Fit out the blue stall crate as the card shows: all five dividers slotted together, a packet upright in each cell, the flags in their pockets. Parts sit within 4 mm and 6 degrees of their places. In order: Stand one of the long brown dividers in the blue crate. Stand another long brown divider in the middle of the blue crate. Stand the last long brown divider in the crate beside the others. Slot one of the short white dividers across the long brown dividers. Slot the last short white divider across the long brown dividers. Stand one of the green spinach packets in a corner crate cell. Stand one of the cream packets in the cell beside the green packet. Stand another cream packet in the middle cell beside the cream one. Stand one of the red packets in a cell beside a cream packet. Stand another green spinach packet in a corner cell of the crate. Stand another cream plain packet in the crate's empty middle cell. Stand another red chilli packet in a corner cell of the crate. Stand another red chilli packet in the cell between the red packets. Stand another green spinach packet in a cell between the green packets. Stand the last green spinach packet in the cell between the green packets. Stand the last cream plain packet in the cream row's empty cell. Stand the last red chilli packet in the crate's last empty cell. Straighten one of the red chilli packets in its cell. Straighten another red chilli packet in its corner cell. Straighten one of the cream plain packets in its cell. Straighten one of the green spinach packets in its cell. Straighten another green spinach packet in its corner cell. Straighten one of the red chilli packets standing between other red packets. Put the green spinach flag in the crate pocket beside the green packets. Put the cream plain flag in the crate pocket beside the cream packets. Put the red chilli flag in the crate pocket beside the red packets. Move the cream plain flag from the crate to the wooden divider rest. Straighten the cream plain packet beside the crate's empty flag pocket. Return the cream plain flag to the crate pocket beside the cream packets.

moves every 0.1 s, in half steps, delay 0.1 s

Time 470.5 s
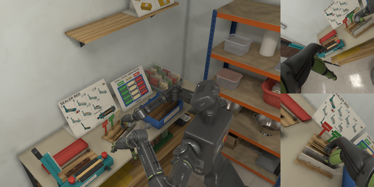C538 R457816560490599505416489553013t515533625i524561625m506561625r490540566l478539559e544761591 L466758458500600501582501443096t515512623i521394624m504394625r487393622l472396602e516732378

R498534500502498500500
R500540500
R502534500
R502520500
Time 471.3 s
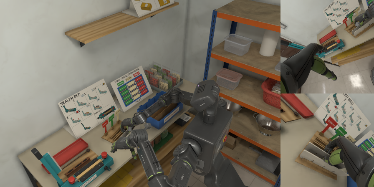C538 R456825559491599506415489552013t515533625i524561625m506561625r490540566l478539559e543766589 L466758458500600501582501443096t515512623i521394624m504394625r487393622l472396602e516732378

Rt500506500i500495500m500496500
Rt500505500i500494500m500495500
Rt500505500i500495500
Rt500501500i500497500m500495500
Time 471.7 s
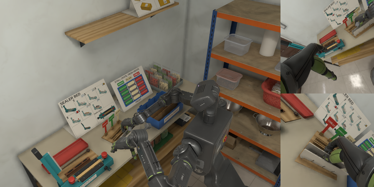C538 R456825559491599506415489552002t515539625i524555626m506556625r490540566l478539559e543766589 L466758458500600501582501443096t515512623i521394624m504394625r487393622l472396602e516732378

Rt501510496i499495498m500497498
Rt503525488i497488494m499491494r500501498l501501498
Rt505538479i495482491m498485490r500500497
Rt506539477i495480490m498483489l501501497
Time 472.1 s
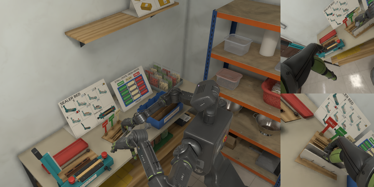C538 R456825559491599506415489552000t515541624i524553626m506554625r490540565l479539559e543766589 L466758458500600501582501443096t515512623i521394624m504394625r487393622l472396602e516732378

Rt505538478r500500497
Rm496483490r500500497l500500498
Rr500500497l500500498
Rr500500497l500500498
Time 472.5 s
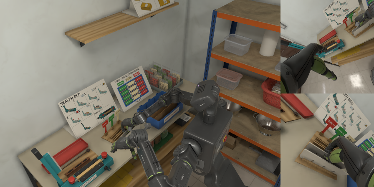C538 R456825559491599506415489552000t515542624i522554626m507554624r490540562l479540556e543766589 L466758458500600501582501443096t515512623i521394624m504394625r487393622l472396602e516732378

hold
Rr500498499l500501498
hold
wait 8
R504472501e498480502
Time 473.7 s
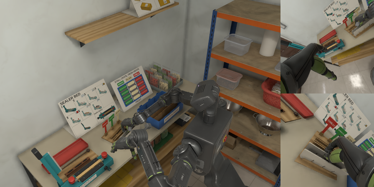C538 R456825559491599506415489552000t515542624i522554626m507554624r491538559l479541552e543766589 L466758458500600501582501443096t515512623i521394624m504394625r487393622l472396602e516732378

R504446501e499468504
R504424501e502458508
R507414503498498500500e507454513
R524424519500486500500e528458535
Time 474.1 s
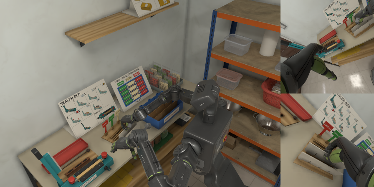C538 R456815560490599506415488552000t515542624i522554626m507554624r491538559l479541552e543760591 L466758458500600501582501443096t515512623i521394624m504394625r487393622l472396602e517732377

R543444538500474500500
R553468550500468500500
R558484553500464500500
R558494551498464500500
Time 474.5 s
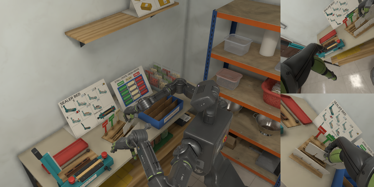C538 R464803567489599505408488537000t515542624i522554626m507554624r491538559l479541552e554754601 L466758458500600501582501443096t515512623i521394624m504394625r487393622l472396602e516732378

R558498551498464500500e582496548
R558498551500464500500
R556498552500464500500
R556500554500464498500
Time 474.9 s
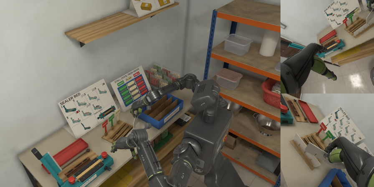C538 R476802578488599502401487511000t515542624i522554626m507554624r491538559l479541552e573753613 L466758458500600501582501443096t515512623i521394624m504394625r487393622l472396602e517731377

R558498553500464498500
R558498553500464500500
R558498553500464500500
R558500551500464498500
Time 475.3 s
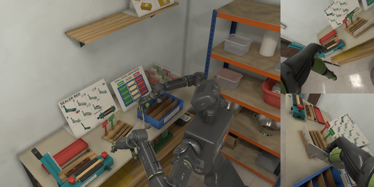C538 R488802589488599498402488484000t515542624i522554626m507554624r491538559l479541552e590754618 L466758458500600501582501443096t515512623i521394624m504394625r487393622l472396602e517732377

R556500552500464498500
R556498552500462500500
R558498551500462500500
R557498549500464500500
